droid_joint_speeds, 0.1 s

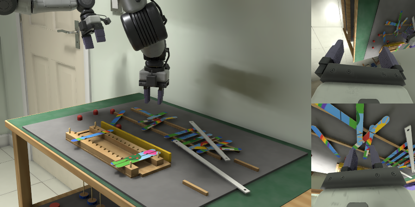R joints 16 24 -69 91 25 -76 10, 301 -95 94, -1 0 -100, 79 -62 0, 34. L joints -33 24 14 122 50 -85 15, 223 330 235, 10 -38 -92, 22 -89 40, 94. Torso joints 658. Base. Camera -268 -1322 492, 41 87 -29, 91 -42 1

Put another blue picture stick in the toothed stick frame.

[-0.03, -0.29, 0.18, -0.36, -0.12, 0.07, 0.46, 0.64, 0.00, 0.00, 0.00, 0.00, 0.00, 0.00, 0.00, 0.00, 0.000, 0.000, 0.000, 0.00]
